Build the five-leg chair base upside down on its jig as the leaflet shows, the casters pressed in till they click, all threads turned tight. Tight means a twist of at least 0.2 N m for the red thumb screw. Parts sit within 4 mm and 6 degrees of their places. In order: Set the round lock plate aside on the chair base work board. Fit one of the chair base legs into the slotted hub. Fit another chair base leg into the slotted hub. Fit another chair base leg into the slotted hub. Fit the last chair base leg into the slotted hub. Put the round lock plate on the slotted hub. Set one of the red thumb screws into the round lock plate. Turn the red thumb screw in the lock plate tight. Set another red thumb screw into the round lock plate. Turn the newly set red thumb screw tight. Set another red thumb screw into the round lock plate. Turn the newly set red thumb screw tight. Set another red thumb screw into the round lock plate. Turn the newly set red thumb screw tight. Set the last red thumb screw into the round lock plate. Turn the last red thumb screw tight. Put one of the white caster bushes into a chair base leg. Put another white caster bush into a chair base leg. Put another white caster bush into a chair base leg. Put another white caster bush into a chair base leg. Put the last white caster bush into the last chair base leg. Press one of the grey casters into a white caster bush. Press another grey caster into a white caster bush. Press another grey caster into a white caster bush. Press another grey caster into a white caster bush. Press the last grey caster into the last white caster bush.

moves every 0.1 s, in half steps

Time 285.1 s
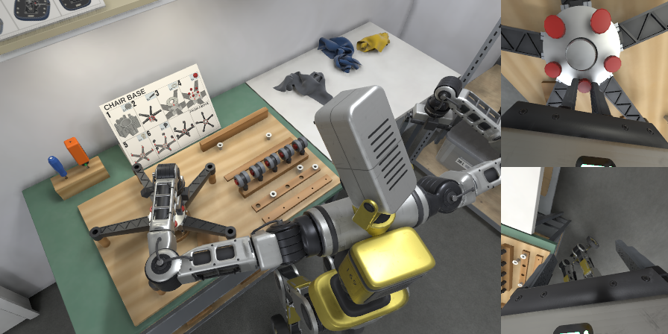C554 R645720435500600500595500470110e696691391 L438755386500600500509500600024e448699315

L500500502500610500500
L500500502500616500500
L500500502500618500500
L500500502500620500500
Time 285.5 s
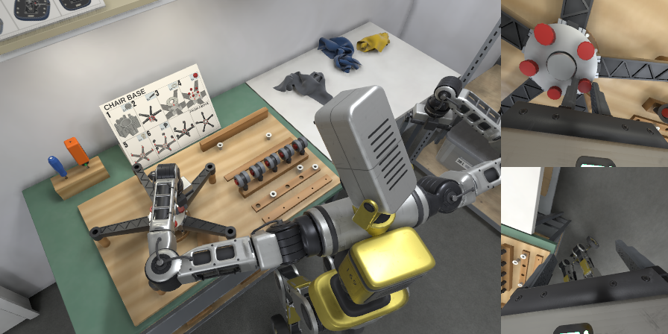C554 R645720435500600500595500470110e696691391 L438755386500600500581500559024e448699315

L500500502500620500500
L500500502500618500500
L500500502500618500500
L500500502500620500500
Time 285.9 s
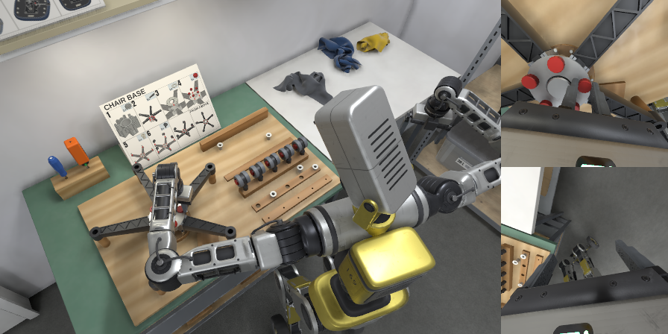C554 R645720435500600500595500470110e696691391 L438756386500600500597500474024e448699315

L500500502500620500500
L500502502500620500500
L500502502500620500500
L500502502500618500500
